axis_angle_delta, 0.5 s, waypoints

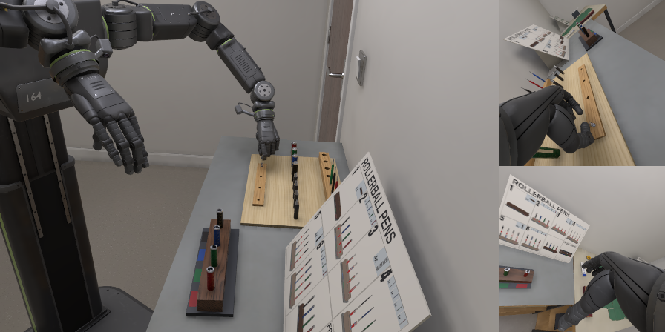R 510 -147 349, 0 0 -100, 100 0 0, 81, tips 13 -10 103, 18 89 104, 3 90 105, -11 90 102, -24 88 86. L 356 482 46, -1 0 -100, -72 69 0, 8, tips 15 -25 90, 15 -54 91, 5 -36 62, -8 -34 56, -18 -33 50. Base. Camera 977 -480 616, -51 73 -46, 81 58 2

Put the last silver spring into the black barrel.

right position: 0.0 0.0 0.0; rotation: 0.79 -0.50 -0.35 0.1
left position: 0.2 0.1 -2.9; gripper: 0.8; thumb: 0.0 -0.1 0.0; index: 0.0 0.2 0.0; middle: 0.0 0.0 0.0; little: 0.0 0.0 -0.1
base: 0.0 0.0 0.0
